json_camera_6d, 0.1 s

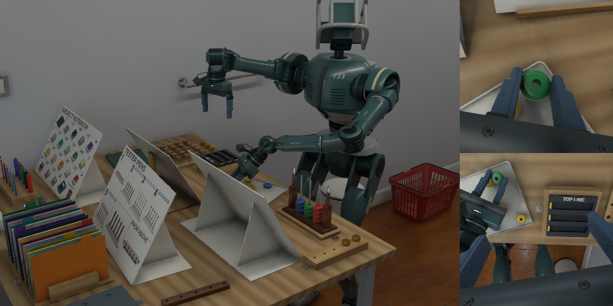R -47 -154 2166, 1 92 39, -76 -24 61, 110. L -1 116 2176, -70 70 16, -18 -38 91, 32. Base. Camera 994, -1 -92 -38
{"right": {"position": [-0.047, -0.154, 2.166], "rotation": [-0.654, 0.299, -0.695, -0.756, -0.244, 0.607], "gripper": 0.110}, "left": {"position": [-0.001, 0.116, 2.176], "rotation": [-0.695, -0.602, -0.393, -0.181, -0.382, 0.906], "gripper": 0.032}, "base": [0.000, 0.000, 0.000]}

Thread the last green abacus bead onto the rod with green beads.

{"right": {"position": [-0.047, -0.154, 2.166], "rotation": [-0.654, 0.299, -0.695, -0.756, -0.245, 0.607], "gripper": 0.110}, "left": {"position": [0.025, 0.091, 2.138], "rotation": [-0.688, -0.591, -0.421, -0.224, -0.379, 0.898], "gripper": 0.024}, "base": [0.000, 0.000, 0.000]}
